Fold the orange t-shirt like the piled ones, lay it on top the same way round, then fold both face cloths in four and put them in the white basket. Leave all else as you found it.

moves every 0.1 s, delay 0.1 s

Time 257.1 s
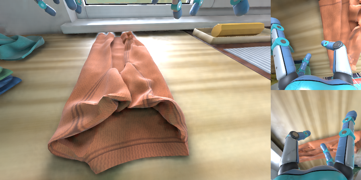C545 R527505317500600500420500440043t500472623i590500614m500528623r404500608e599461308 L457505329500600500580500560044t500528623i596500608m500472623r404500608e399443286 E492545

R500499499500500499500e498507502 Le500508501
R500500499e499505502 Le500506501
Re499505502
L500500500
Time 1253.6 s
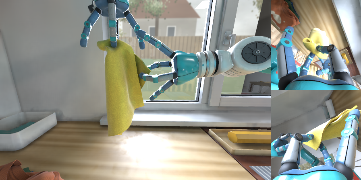C512 R507502321405514529479542412011t500486621i594500611m500511620r406500610e623491275 L487483320500600499487501599003t500509621i575500622m500493619r425500622e422440290 E500512

Rt500495503i502500498m500505504r498500498
Rt500501500i499500501m500498500r501500501
Rt500504499i495500504m500495498r505500504
Rt500510495i495500504m500487492
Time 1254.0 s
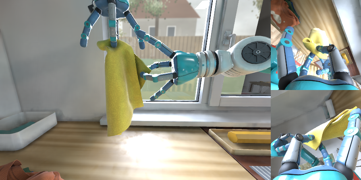C512 R507502321405514529479542412009t500486621i595500610m500509620r406500610e623491275 L487483320500600499487501599003t500509621i575500622m500493619r425500622e422440290 E500512

Rt500510495i495500504m500487492r505500504
Rt500512493i495500504m500484489r505500504
Rt500512493i494500504m500483488r506500504
Rt500512493i494500504r506500504
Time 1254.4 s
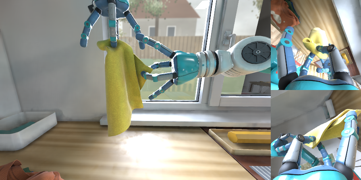C512 R507502321405514529479542412000t500491620i589500614m500505618r411500615e623491275 L487483320500600499487501599003t500509621i575500622m500493619r425500622e422440290 E500512

Rt500513492m500482487r505500503
Ri495500503r505500503
hold
Rr503500502
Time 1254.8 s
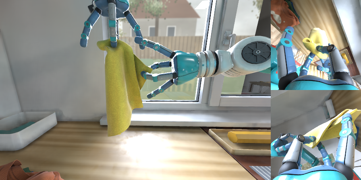C512 R507502321405514529479542412000t500492620i583500618m500505618r418500619e623491275 L487483320500600499487501599003t500509621i575500622m500493619r425500622e422440290 E500512

Ri498500501r502500501
hold
hold
Ri498500501r501500500
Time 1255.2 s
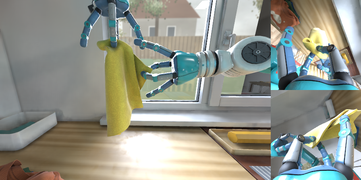C512 R507502321405514529479542412000t500492620i579500621m500505619r422500621e623491275 L487483320500600499487501599003t500509621i575500622m500493619r425500622e422440290 E500512

hold
Rr502500501
Rr503500501
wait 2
R500496499 L499496500t500489493i502500499m500514491r498500499
R501495499e501500499 L498493500t500497498i509500496m500504498r490500495
R502494499e502501498 L497492499t500506502i516500491m500492503r487500493
R502494498e502501498 L497492498t500509502i515500491m500488504r484500490
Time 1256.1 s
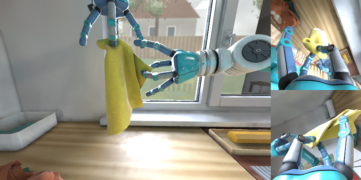C512 R507501321405514529479542412000t500492620i578500621m500505619r425500622e623490275 L486482320500600499486501599004t500510621i578500621m500493619r422500620e421439290 E500512

R502494499e503500498 L497492499t500511502i511500492m500485504r487500491
R502494499e503500498 L497492499t500506501i508500494m500491502
R503494499e502499498 L497492499t500505500m500493500r496500496
R504494499e503500497 L497492499m500497500
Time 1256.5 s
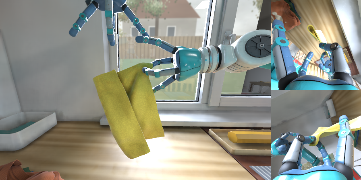C512 R508499321405514529479542412000t500492620i578500621m500505618r425500622e624490274 L485479320500600499487501599029t500521623i593500611m500479623r405500610e421438289 E500512

R504494499e503501497 L496493499t500504500m500497500r499500499
R505494499e502502497 L496493499t500504500m500496500
R505493499e504502496 L496493500
R506494499e503503496 L496493499t500503500m500496500
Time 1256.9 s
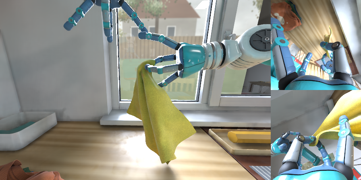C512 R510497321405514529479542412000t500492620i578500621m500505618r425500622e625490273 L483477320500600499486501599037t500525623i596500608m500476623r404500608e420437288 E500512

R506494499e504503495 L495493499
R506494499e504503495 L495493499t500502500
R503496498501500500500e503501497
Re501501499
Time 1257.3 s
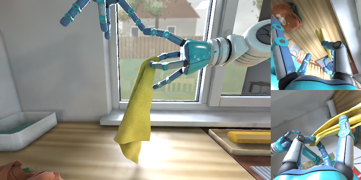C512 R512495321405514529479542412000t500492620i578500621m500505618r425500622e627491271 L481474320500600499487501599043t500528623i596500608m500472623r404500608e419436288 E500512

R500498499
hold
hold
hold
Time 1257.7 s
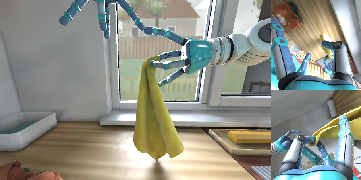C512 R513495320405514529479543412000t500492620i578500621m500505618r425500622e627492271 L481474320500600499486501599044t500529623i596500608m500472623r404500608e419436288 E500512

hold
hold
hold
hold
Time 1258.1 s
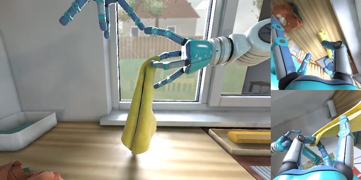C512 R513495320405514529479543412000t500492620i578500621m500505618r425500622e627492271 L481474320500600499486501599044t500529623i596500608m500472623r404500608e419436288 E500512

L499499499
R502497499498500498500 L495499499500500499500
R505495499497500497500 L489498500501501497500
R507493499496499495500 L482498500501502495500
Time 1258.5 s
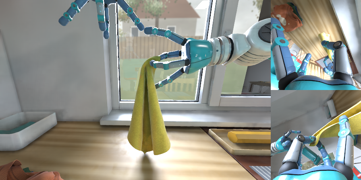C512 R513495320406515529479542411000t500492620i578500621m500505618r425500622e627491271 L480474320500600499487501599044t500529623i596500608m500472623r404500608e417436288 E500512

R508491499494498493500 L477499500500502494500
R510490500492498491500 L474500501500502493500
R512490500492498490500 L473501502500502492500
R512490500492498490500 L475501502500503491500
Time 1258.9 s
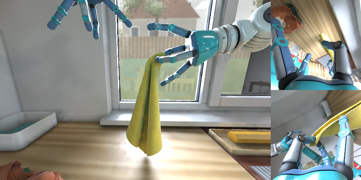C512 R517492320407527525485535408000t500492620i578500621m500505619r425500622e628486270 L471474321509600500489501599044t500529623i596500608m500472623r404500608e406439286 E500512

R511490499491498490500 L479501501500503491500
R510490499491498490500 L486501501501503491500
R509491499492499489500 L491502501501502490500
R508492500493500489500 L496506501500502488500
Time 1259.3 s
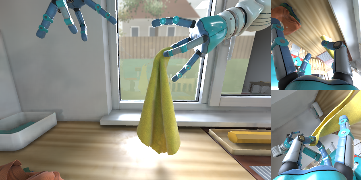C512 R522489320412543518492524403000t500492620i578500621m500505619r425500622e628478271 L463475322522597500494502600044t500529623i596500608m500472623r404500608e394443282 E500512

R508492500494500489500 L498511501500502487500t500499500
R507493499495500489500 L499517501501502487500
R507493499496501489500 L499521501501501486500m500501500
R507493499495501488500 L499525500501501486500
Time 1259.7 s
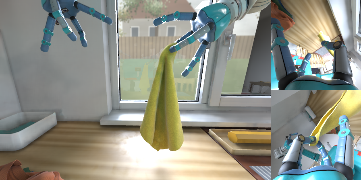C512 R525486320420558513495516401000t500492620i578500621m500505619r425500622e626471272 L462480323540592499497502600043t500528623i596500608m500472623r404500608e386450280 E500512

R506493499495501488500 L498528500501502487500t500499500m500502500
R505494499495500489500 L499530501501502486500m500501500
R505494499495500489500 L499531501501501486500m500502500
R505494499495501489500 L499530500501501487500m500500499
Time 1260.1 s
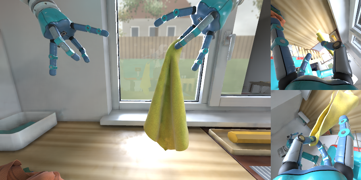C512 R528484320431572509496509400000t500492620i578500621m500505619r425500622e623465275 L462493324558581499500501600041t500527623i596500608m500473623r404500608e378462277 E500512

R504495499495501489500 L499529499500502487500m500501500
R504495499496501489500 L499527499500501486500m500499500
R503496500497500488500e486484505 L500526500501501486500t500499500m500501500
R502496500498500488500e486486505 L504523499501501487500m500500501
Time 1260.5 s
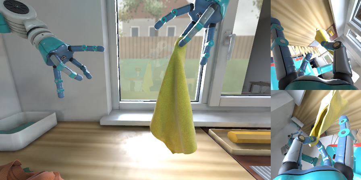C512 R531483319444582504496502400000t500492620i578500621m500505619r425500622e618460278 L462505324573568498503501600040t500527623i596500608m500474623r404500608e372474274 E500512

R502496499499500488500e487488505 L509521498500500488500m500500501
R503496499500500488500 L514520498500500488500m500499500
R502498499500500488500 L518520498500500487500m500501499
R501498499500500490500 L518518498499499489500
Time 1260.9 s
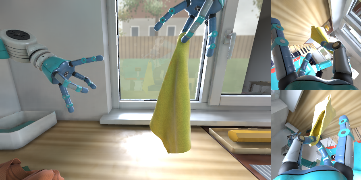C512 R532481319459591502496500400000t500492620i578500621m500505619r425500622e612452280 L466514324585553497504500600040t500526623i596500608m500473624r404500608e371485273 E500512

R501497500500500491500 L517515499499499491500
R501498499500500493500 L514510499500500493500
R500498498500500495500 L510507498500500494500
R500499499500500497500 L505503498
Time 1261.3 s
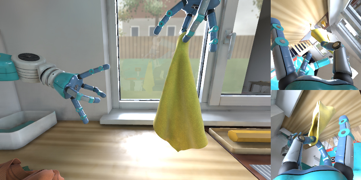C512 R533480319472596501496500400000t500492620i578500621m500505619r425500622e607449282 L473521324591540497503500600039t500526623i596500608m500474623r404500608e374496274 E500512

L502500499
hold
hold
hold
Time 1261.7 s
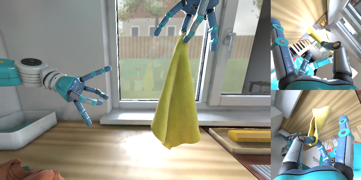C512 R533481320474597501496500400000t500492620i578500621m500505619r425500622e606448283 L474522324593538497503501600039t500526623i596500608m500474623r404500608e374498274 E500512

hold
hold
hold
hold
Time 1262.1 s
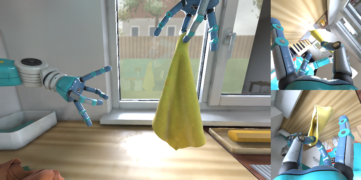C512 R533481319474597501496500400000t500492620i578500621m500505619r425500622e606448283 L474522324593538497503501600039t500526623i596500608m500474623r404500608e374498274 E500512

hold
hold
hold
hold
